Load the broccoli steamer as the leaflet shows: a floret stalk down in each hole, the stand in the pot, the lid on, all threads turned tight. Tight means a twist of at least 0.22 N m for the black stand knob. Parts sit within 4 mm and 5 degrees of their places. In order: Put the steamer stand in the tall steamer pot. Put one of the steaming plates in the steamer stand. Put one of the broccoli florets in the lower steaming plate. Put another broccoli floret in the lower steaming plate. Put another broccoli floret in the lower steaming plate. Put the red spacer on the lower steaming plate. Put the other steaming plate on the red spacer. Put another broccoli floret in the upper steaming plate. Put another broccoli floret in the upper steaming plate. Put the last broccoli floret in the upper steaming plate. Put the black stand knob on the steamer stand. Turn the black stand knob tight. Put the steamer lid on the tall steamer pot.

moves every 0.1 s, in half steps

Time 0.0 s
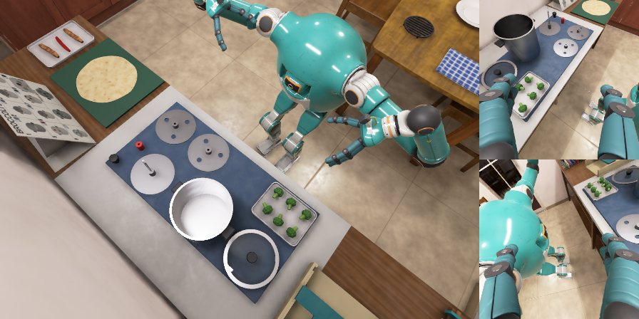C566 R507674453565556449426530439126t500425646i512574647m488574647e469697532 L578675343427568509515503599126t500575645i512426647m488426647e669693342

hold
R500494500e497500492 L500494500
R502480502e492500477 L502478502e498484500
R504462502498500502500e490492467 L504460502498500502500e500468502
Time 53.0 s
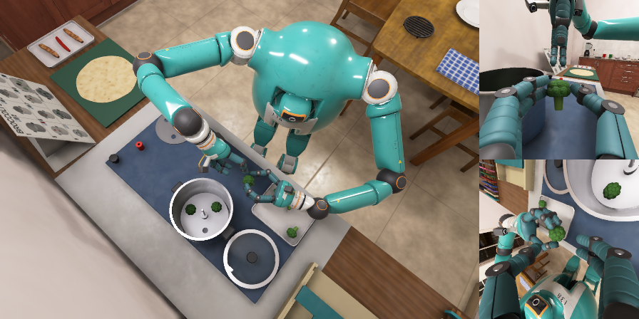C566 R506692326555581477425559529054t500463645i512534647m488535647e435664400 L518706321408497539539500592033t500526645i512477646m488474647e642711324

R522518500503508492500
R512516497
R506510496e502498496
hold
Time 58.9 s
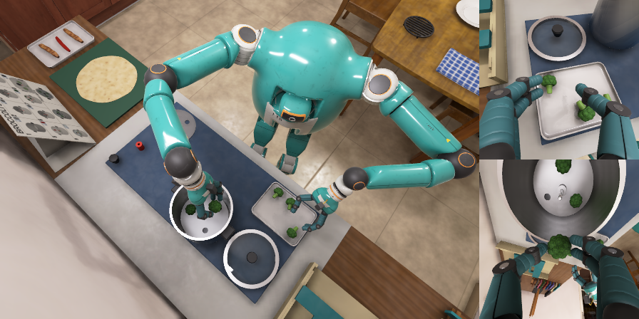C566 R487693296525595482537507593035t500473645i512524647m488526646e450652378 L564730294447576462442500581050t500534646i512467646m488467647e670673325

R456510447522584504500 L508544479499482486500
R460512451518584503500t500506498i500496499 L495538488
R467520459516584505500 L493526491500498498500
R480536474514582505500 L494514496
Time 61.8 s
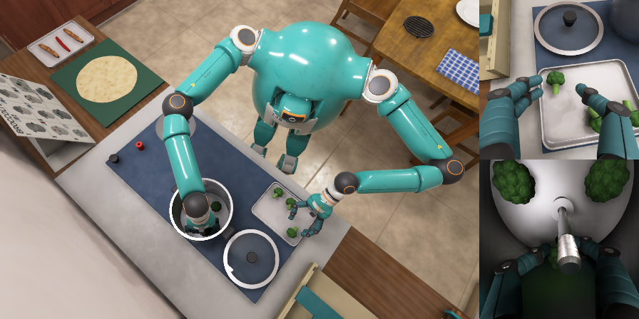C566 R479738286502599486599500516023t500480643i512519646m488521646e461668366 L564737291452577459438503578050t500534646i512467646m488467647e665679323

Ri500495499
Rt500505499m500494499
R500496500t500505499i500497500m500493499
R500490502t500505499
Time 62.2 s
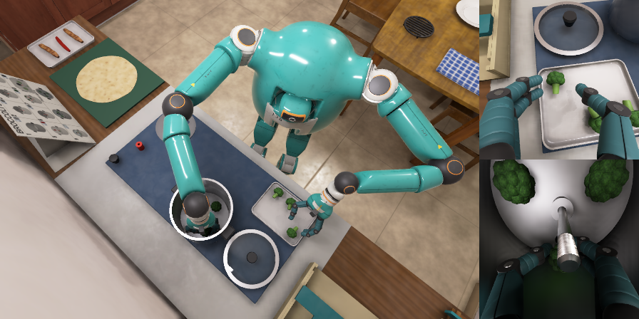C566 R479738286502599486599500516017t500482644i512514645m488519646e461668366 L564737291452577459438503578050t500534646i512467646m488467647e665679323

R500478502t500505499i500497500m500494499
R498466502t500504499i500497499m500496499
R498454500t500501500i500499500m500498500
R498448498t500498502i500501501m500500501
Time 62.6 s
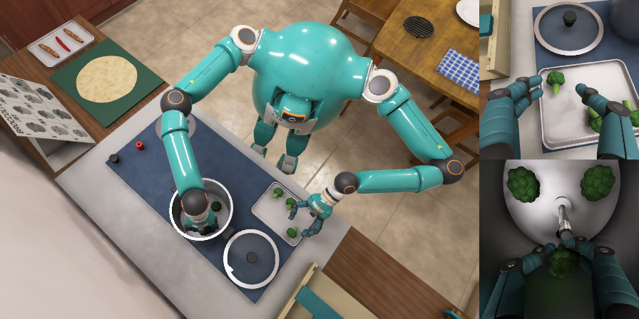C566 R479731286502599486599500516009t500486643i512512645m488514645e460664366 L564737291452577459438503578050t500534646i512467646m488467647e665679323

R498452496
R498464498
R498478498t500499500i500503500m500501500
Rt500499500i500504500m500502500
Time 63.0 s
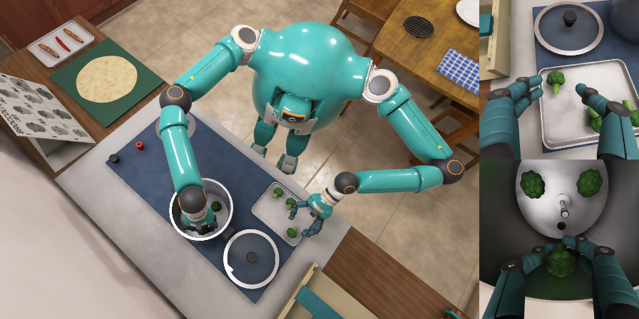C566 R478723286502599486599500516013t500484645i512513646m488515646e460660366 L564737291452577459438503578050t500534646i512467646m488467647e665679323

Rt500498500
hold
hold
R500486500496500500500
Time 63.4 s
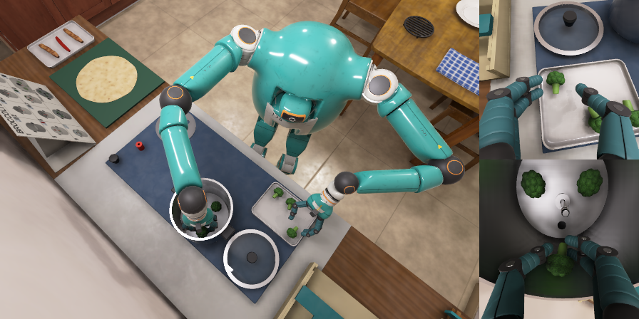C566 R478722285502599486599500516018t500482645i512517646m488517646e460660366 L564737291452577459438503578050t500534646i512467646m488467647e665679323

R500470502490500497500
R500450502482500497500m500501500
R500436504478500496500
R500424504478500496500
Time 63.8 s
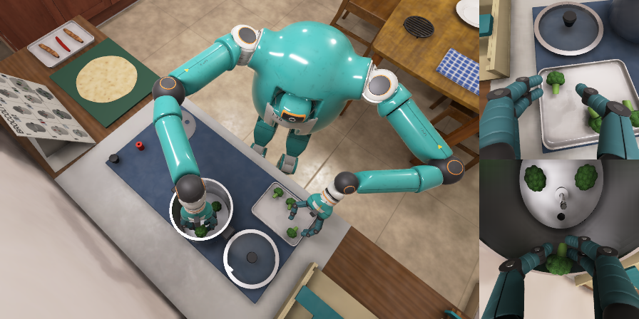C566 R478713286504597475599500516018t500482645i512517646m488518646e455656372 L564737291452577459438503578050t500534646i512467646m488467647e665679323

R503424508482500497500m500499500
R518440523488500497500t500501500
R535462543492500497500
R548484558t500499501i500501501m500501501
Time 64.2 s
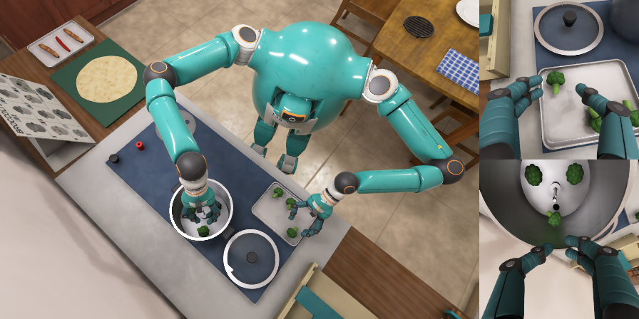C566 R482700290506593465599500516017t500483645i512517646m488517646e449650379 L564737291452577459438503578050t500534646i512467646m488467647e665679323

R555494568
R561500573m500501500e484480529
R561502575t500499500
R561502575
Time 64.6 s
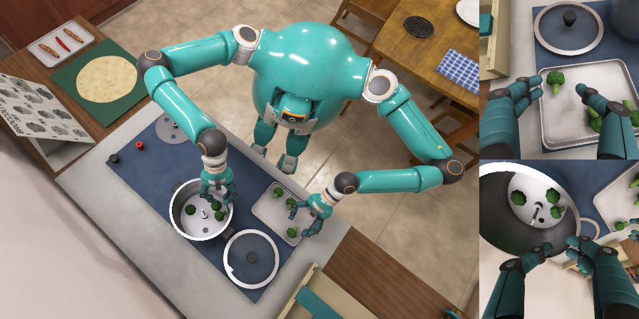C566 R493699304506593464599500516020t500481646i512518647m488518647e445646386 L564737291452578459438503578050t500534646i512467646m488467647e665679323

R561502573
R559506571
R553514566
R542536551
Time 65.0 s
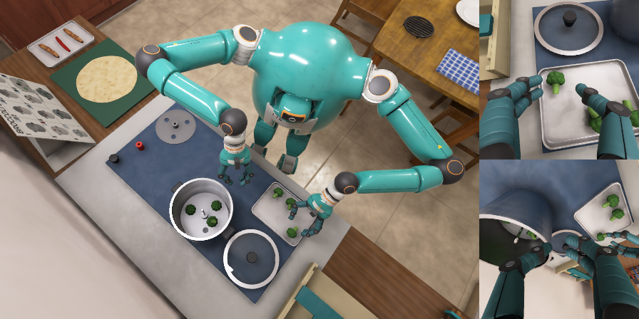C566 R507700321505593464599500516020t500481646i512518647m488518646e445644388 L564737291452577459438503578050t500534646i512467646m488467647e665679323

R532560534e503516490
R522580522
R519588515
R517596515
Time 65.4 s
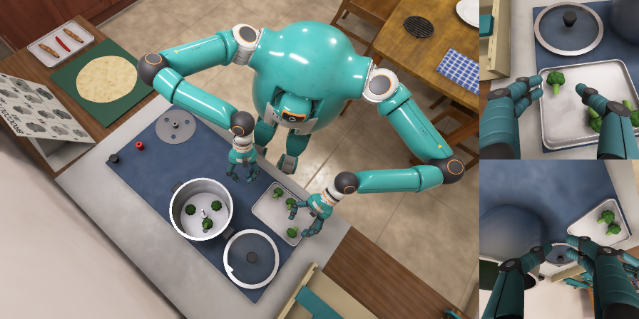C566 R513716327506593465599500516020t500481646i512518647m488518646e445651384 L564737291452578459438503578050t500534646i512467646m488467647e665679323

R515590515
R511586511e505548482 L498502498
R510582507e507544484 L496506496500498500500
R506572500498500500500e505546488 L493518487500494500500
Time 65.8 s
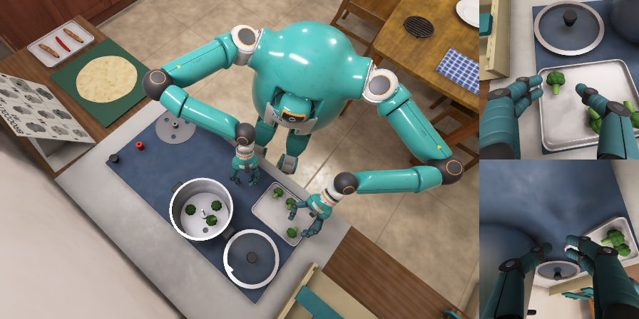C566 R515735329506594465599500516020t500481646i512518647m488518646e446662380 L563738291452578459437503578050t500534646i512467646m488467647e665680322

R502562496494500500500e500544496 L490528479500492500500
R498550498488500497500 L485536481502492500500
R498534500482500497500e489548519 L485528483
R500522502482500497500e488548521 L489520489
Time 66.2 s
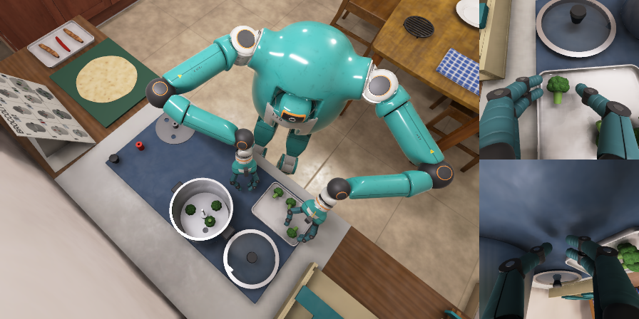C566 R516746329507590458599500516020t500481646i512518647m488518646e445672382 L561744287454578457434502575050t500534646i512467646m488467647e660685321

R500514502488500499500e491538517 L495512492
R498508500494500500500 L496506496
hold
R500500500
